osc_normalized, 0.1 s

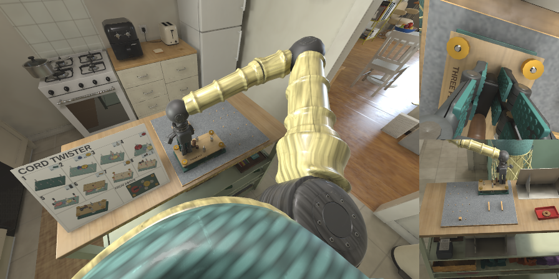R 539 -212 1000, 0 0 -100, 99 -10 0, 17. Base. Head -36 50. Camera 112 -46 1593, 52 -38 -76, -59 -81 0

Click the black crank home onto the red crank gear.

[0.000, 0.000, 0.000, 0.000, 0.000, 0.000, 1.00, 0.000, 0.000, 0.000, 0.000, 0.000]
